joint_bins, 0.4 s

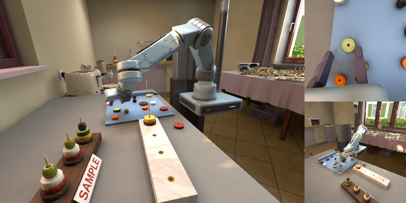R joints 38 56 -40 76 -31 73 -98, 259 -570 64, -64 -20 -74, -31 95 0, 42. Torso joints 483. Camera 903 -577 269, -92 22 -32, 24 97 -4

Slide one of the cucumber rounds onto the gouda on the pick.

130 130 129 131 130 122 131 149 128
